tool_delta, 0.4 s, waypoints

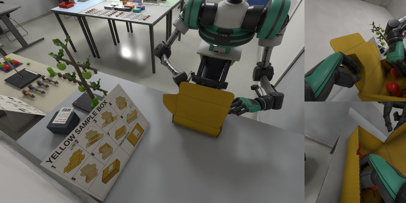R 205 701 542, 0 100 0, 72 0 -70, 0, tips 16 43 122, 23 51 123, 5 52 123, -9 40 59, -21 39 53. L 311 563 407, -76 64 -12, 64 77 10, 5, tips 15 -37 124, 24 -57 125, 6 -56 125, -10 -40 66, -22 -39 60. Base. Camera 1497, -5 75 66, 100 6 0

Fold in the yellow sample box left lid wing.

R501499515501501500500t500499501i500502501m501502501r499503498l500502499 L506489519500475479502t500500500i500497501m500498501r500500500l500500500 B500500500
